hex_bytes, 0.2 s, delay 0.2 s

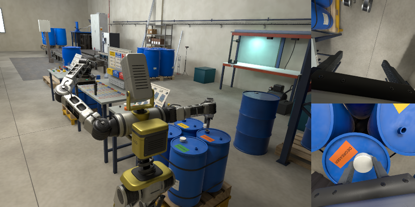R 459 724 1627, 0 100 0, -11 0 99, 49. L -443 418 1366, 0 100 0, -83 0 -55, 110. Base. Camera 804, 1 32 95, 100 -4 0

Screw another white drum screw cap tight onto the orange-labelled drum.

78982786B7F9808427AC1800800800800800800000800800800
